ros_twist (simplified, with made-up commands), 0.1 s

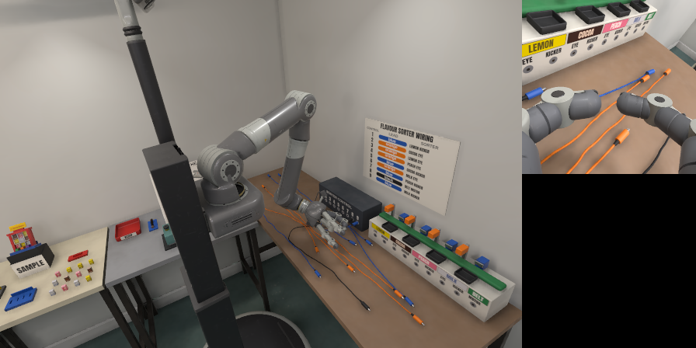R 479 -120 148, 50 -79 -34, -75 -60 28, 13, tips 0 -19 158, 30 125 157, 0 17 160, -30 124 157. Base. Camera -148 -779 882, 36 82 -45, 88 -46 -14

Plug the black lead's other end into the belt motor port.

twist: {linear: {x: -0.100, y: -0.143, z: -0.021}, angular: {x: 0.16, y: -0.04, z: -0.68}}
gripper: {position: 0.014}
thumb: {thumb_x: 0.000, thumb_y: 0.000, thumb_z: 0.000}
index: {index_x: 0.000, index_y: 0.000, index_z: 0.000}
middle: {middle_x: 0.000, middle_y: 0.000, middle_z: 0.000}
ring: {ring_x: 0.000, ring_y: 0.000, ring_z: 0.000}
cmd_vel: {linear: {x: 0.000, y: 0.000}, angular: {z: 0.00}}
